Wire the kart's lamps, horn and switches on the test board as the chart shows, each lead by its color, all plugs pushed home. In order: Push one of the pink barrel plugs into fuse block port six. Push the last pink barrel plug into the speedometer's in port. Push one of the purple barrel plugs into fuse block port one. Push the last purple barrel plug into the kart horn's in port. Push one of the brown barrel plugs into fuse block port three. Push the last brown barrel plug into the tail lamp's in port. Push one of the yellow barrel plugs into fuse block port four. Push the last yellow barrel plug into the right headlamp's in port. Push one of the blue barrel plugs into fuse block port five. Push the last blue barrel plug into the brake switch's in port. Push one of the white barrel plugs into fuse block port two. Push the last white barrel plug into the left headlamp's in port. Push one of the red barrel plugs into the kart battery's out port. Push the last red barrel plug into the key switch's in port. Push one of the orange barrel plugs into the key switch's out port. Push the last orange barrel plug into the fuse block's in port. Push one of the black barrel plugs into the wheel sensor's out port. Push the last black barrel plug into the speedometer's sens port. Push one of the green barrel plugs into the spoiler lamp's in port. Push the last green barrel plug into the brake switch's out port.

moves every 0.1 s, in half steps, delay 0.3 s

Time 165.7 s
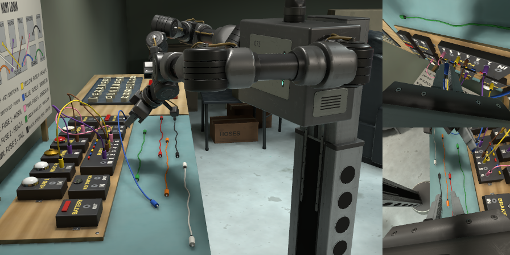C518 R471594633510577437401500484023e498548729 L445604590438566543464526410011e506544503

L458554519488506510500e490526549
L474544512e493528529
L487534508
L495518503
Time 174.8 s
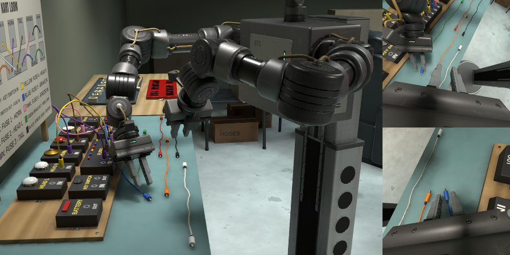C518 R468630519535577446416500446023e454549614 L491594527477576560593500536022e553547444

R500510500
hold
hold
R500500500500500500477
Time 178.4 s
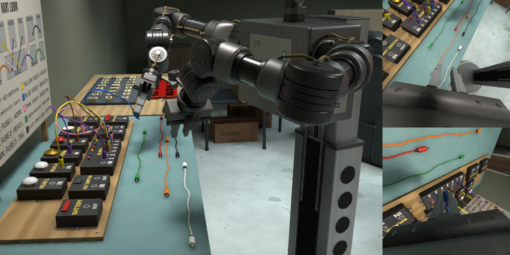C518 R451602610468574441525446419012e478536713 L491594527477576560593500536022e553547444

R435526574540516537500
R428538543536528551500
R428542516529532558500e403494399
R445546499517524545500e410514406
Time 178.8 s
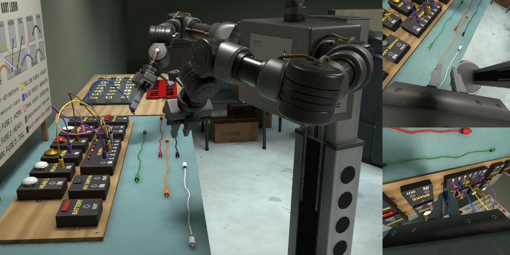C518 R443605631453578459533473410012e483539718 L491594527477576560593500536022e553547444

R463544494510514524500e440530433
R478536498505508509500e471526469
R488524500
hold
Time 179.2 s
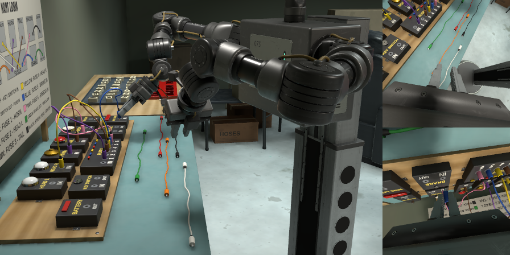C518 R431613634426564482522498402012e468541703 L490594527477576560593500537022e552547444

R498504498
hold
hold
hold
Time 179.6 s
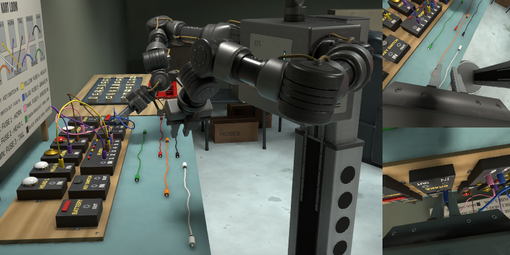C518 R429617634424563485519500402012e467543702 L491594527477576560593500536022e552547444

hold
hold
R500500500
L500500500
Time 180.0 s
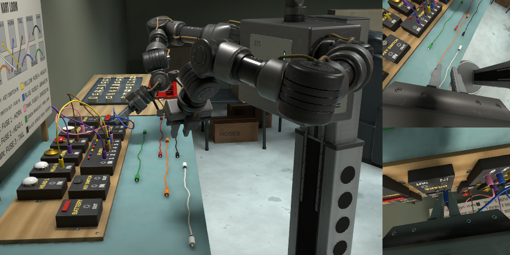C518 R429617634424563485519500402012e467543702 L491594527477576560593500536022e553547444

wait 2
R500508498
R500516498502502498500
R500520498
R498518498
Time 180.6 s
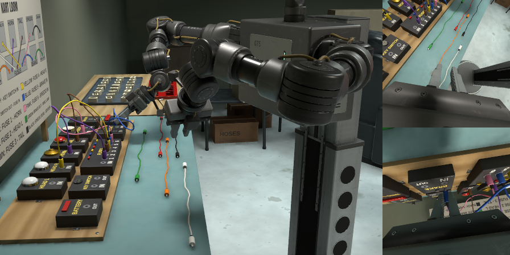C518 R429617634424563485519500402012e467544702 L491594527477576560593500536022e552547444

R500520500
R500522500
R500528500
R500530500
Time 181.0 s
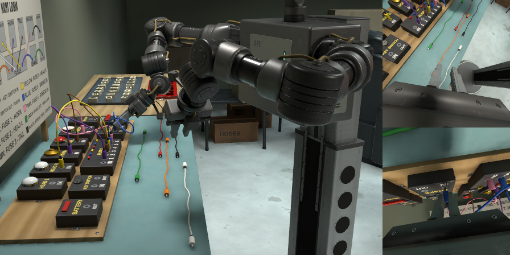C518 R428621634424564486518501402012e466546701 L491594527477576560593500536022e552547444

R498526498
R500522500501498494500
hold
hold
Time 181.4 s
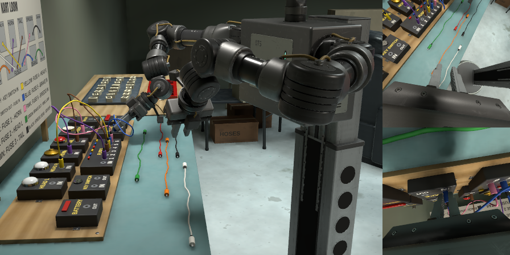C518 R429623634423562486518500402012e468550703 L491594527477576560593500536022e552547444

hold
hold
R500524498
R500526500
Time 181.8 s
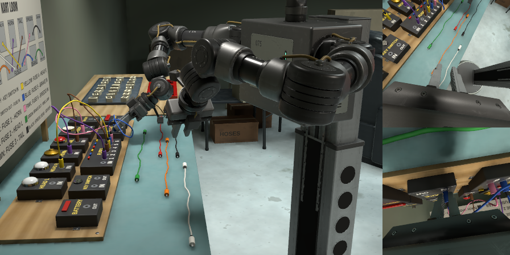C518 R429623634422561486518500402012e469550704 L491594527477576560593500536022e552547444

hold
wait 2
R500512500
R500500500
R500498500
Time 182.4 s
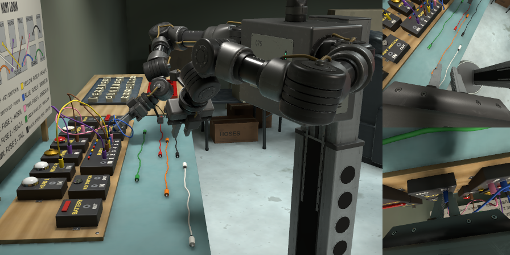C518 R429623634422561486518500402012e469550705 L491594527476576560593500536022e552547444

hold
hold
hold
hold
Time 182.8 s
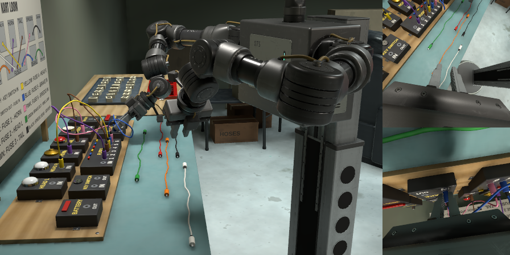C518 R428623634425564486519500402012e467548703 L490594527477576560593500537022e553547444

R500498500500500500510
R500498500500500500507
hold
hold
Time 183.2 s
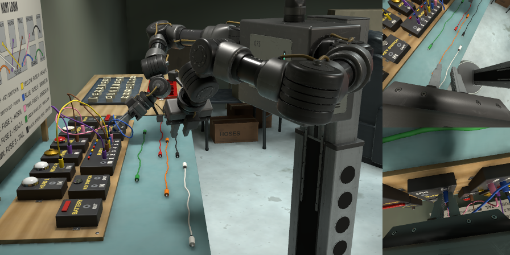C518 R428623634425564486519500402012e467548703 L490594527477576560593500536022e552547444

R506498501 L501504506500502500500
R512492502 L501508516500504500500
R522482504498500500500 L501518541500510500500
R534470506494500499500 L503528565500514500500
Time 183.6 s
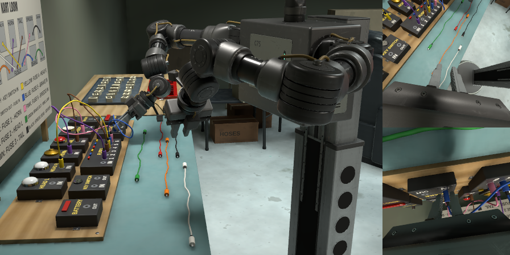C518 R428622634425564486519500402019e467548702 L491594527477576560593500536022e552547444

R543466507485500493504 L505538590500520500500
R547464508472500485500e571502585 L507542605500524500500
R541468507466498482500e596500605 L506540596500522502500
R532472503468498485500e586486581 L504530572500516502500
